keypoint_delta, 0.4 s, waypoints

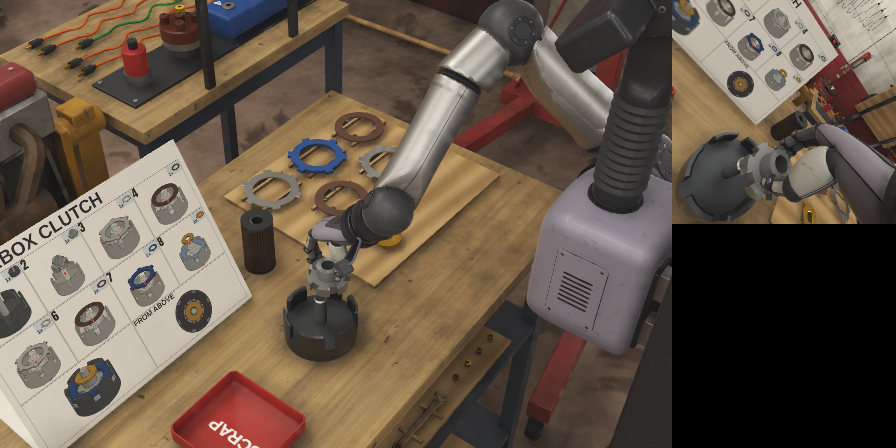R -13 961 961, -3 100 3, -73 -4 69, 28, tips 14 19 104, 19 59 105, 5 59 105, -8 36 47. Base. Camera 1938, 0 67 74, 100 0 0

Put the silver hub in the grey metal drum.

R488507481488499510509500490t501528490i499485496m500487495r500500500 B500500500
